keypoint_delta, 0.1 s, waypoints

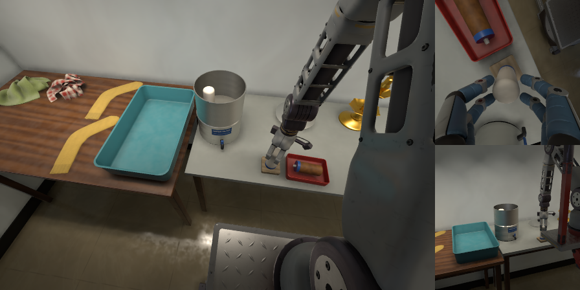R 238 615 387, 0 100 1, -59 1 -81, 44, tips 18 -30 147, 18 30 147, -18 30 147, -18 -30 147. Base. Camera 729, 0 82 57, 100 0 0

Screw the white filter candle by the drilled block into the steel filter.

R499504501495500488509500508t500508500i500493500m500493500r500507500 B500500500
